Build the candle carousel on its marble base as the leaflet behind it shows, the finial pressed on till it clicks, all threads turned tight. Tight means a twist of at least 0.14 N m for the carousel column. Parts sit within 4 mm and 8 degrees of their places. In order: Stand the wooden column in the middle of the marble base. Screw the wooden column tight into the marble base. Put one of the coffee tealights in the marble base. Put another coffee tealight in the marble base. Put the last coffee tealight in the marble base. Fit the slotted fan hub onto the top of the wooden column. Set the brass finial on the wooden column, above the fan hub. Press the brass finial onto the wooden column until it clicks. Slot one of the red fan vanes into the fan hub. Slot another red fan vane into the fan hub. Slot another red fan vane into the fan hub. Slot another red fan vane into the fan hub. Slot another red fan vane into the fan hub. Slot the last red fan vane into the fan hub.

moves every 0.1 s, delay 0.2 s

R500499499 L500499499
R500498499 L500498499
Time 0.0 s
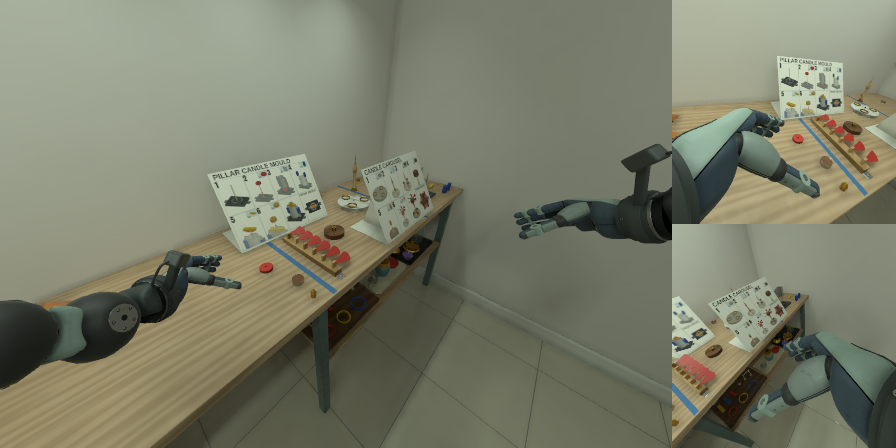C531 R584552335430560538556514582080t513490603i518589604m503590605r489590602e620551241 L446577333559555559570500429080t513510603i518411604m503411605r489410602e382551253

R499494499e500495501 L500495499e500495500
R499489499e500489500 L499490499e500490501
R499484499e500484500 L499484499e500484501
R500480498e500481500 L500480498e500480500
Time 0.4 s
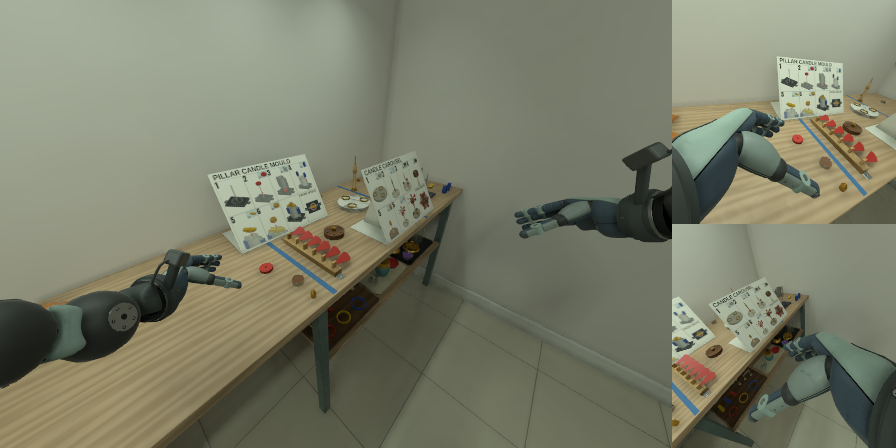C531 R584551335430560538556514582080t513490603i518589604m503590605r489590602e620550241 L446576333559555558570500429080t513510603i518411604m503411605r489410602e382551252

R500475498e499477501 L500475499e501477500
R500472499e498475501 L500472499e501476500
R500475499e499477501 L500475499e501478500
R500478499e500479501 L500478499e500479500
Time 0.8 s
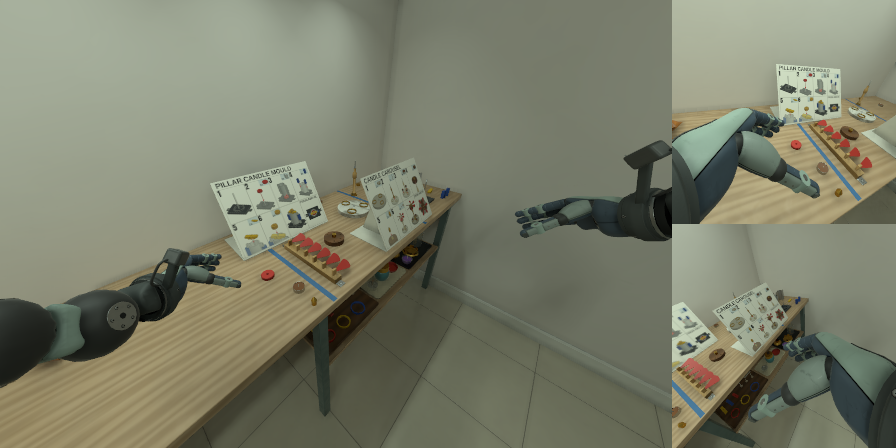C531 R584550335430560538556514582080t513490603i518589604m503590605r489590602e620551241 L446576333559555558570500429080t513510603i518411604m503411605r489410602e382552252

R499479499e500479501 L500479499e500479500
R499478499e500478501 L499478499e500479500
R500479499e500479500 L499479499e500479501
R500478499e500479500 L499478499e500478501
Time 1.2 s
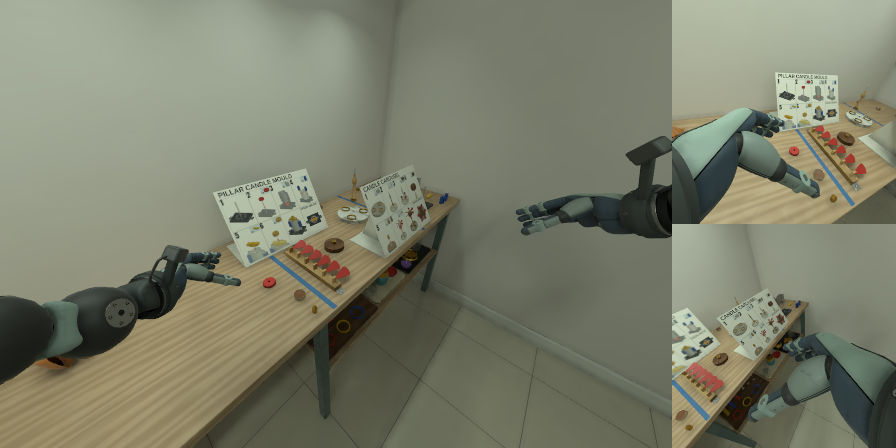C531 R584550335430560538556514582080t513490603i518589604m503590605r489590602e620549241 L446575333559555558570500429080t513510603i518411604m503411605r489410602e383550252

R500477499e500478500 L500477499e500478500
R499478498e500479500 L500479498e500479500
R499479498e500480500 L500480498e500479501
R500479499e500479501 L500479499e500479501
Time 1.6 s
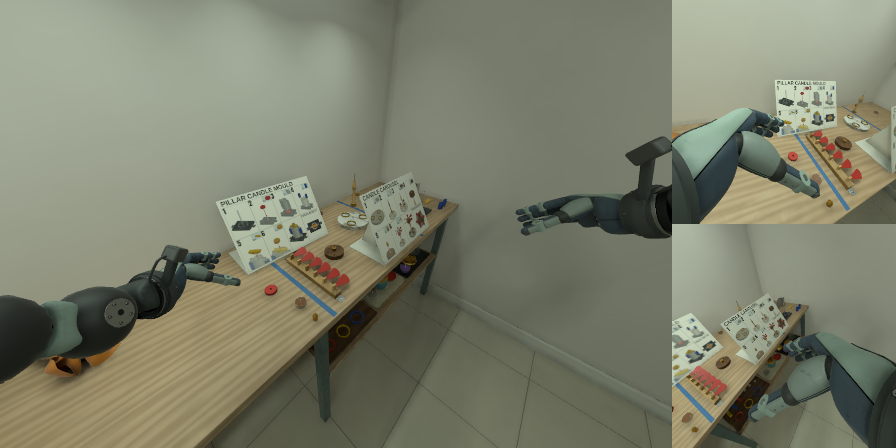C531 R584550335430560538556514582080t513490603i518589604m503590605r489590602e620549241 L446575333559555558570500429080t513510603i518411604m503411605r489410602e383550252

R500479499e500479501 L500479499e500479501
R500478499e500479501 L500478499e500479500
R500478499e500479501 L499478499e500479500
R500478499e500478500 L499478499e500478500
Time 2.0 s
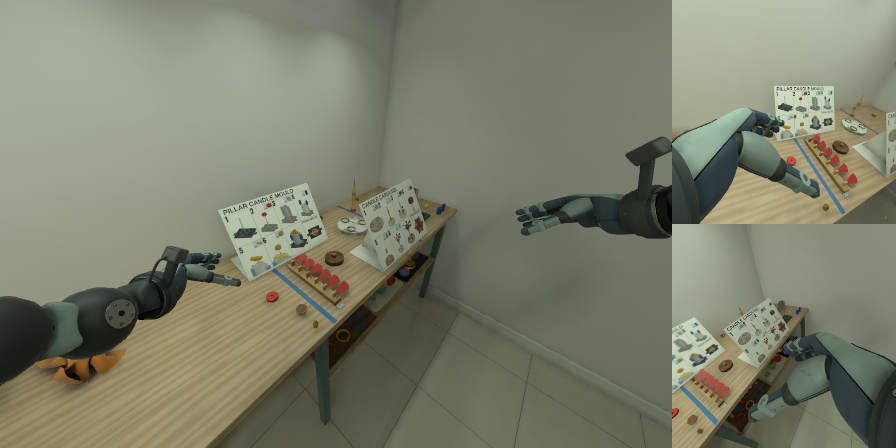C531 R584550335430560538556514582080t513490603i518589604m503590605r489590602e620551241 L446575333559555558570500429080t513510603i518411604m503411605r489410602e383551252

R499478498e500478500 L500478499e500478501
R499478498e500478500 L500478498e500478501
R500478499e500478501 L500478498e500478501
R500478499e500478501 L500478499e500478500
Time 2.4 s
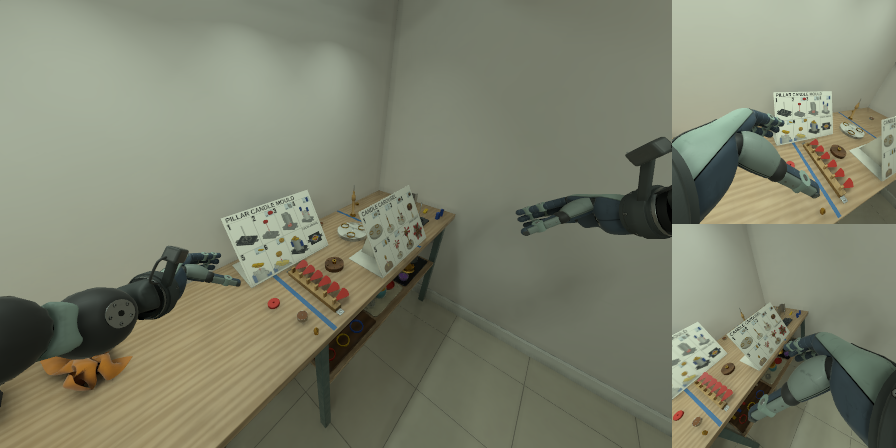C531 R584550335430560538556514582080t513490603i518589604m503590605r489590602e620549241 L446575333559555558570500429080t513510603i518411604m503411605r489410602e383550252

R500479499e500479501 L500479499e500479500
R499482499e501481500 L499482499e500481501
R499486499e502484500 L499486499e499483502
R500492498 L499492499e499490502
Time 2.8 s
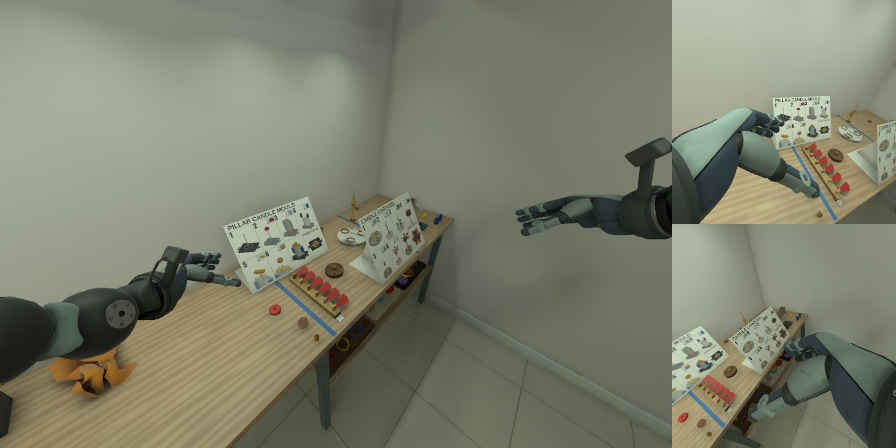C531 R584550335430560538556514582080t513490603i518589604m503590605r489590602e620551241 L446575333559555558570500429080t513510603i518411604m503411605r489410602e383551252

R500496498
hold
hold
hold
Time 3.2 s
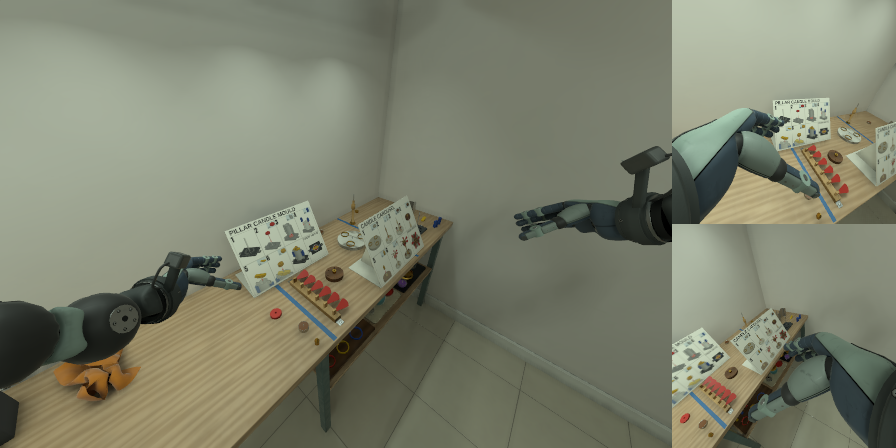C531 R584552335430560538556514582080t513490603i518589604m503590605r489590602e620551241 L446577333559555558570500429080t513510603i518411604m503411605r489410602e382551253

hold
B501499501
B503495504
B505491507
B507487510
B510484513
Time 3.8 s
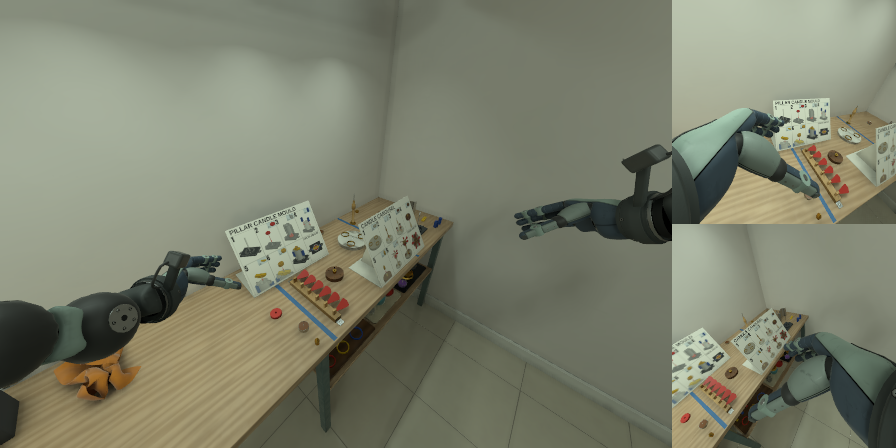C531 R584552335430560538556514582080t513490603i518589604m503590605r489590602e621551241 L446577333559555559570500429080t513510603i518411604m503411605r489410602e383551253

B513479516
B515475519
B517472522
B519469525
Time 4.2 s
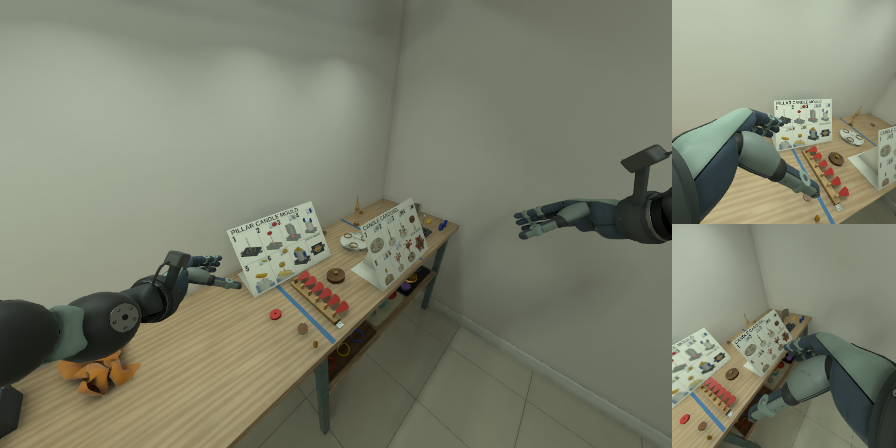C531 R584552335430560538556514582080t513490603i518589604m503590605r489590602e622551243 L446577333559555558570500429080t513510603i518411604m503411605r489410602e384551253

L501499498 B521465528
B523462530
B526458533
B528455536
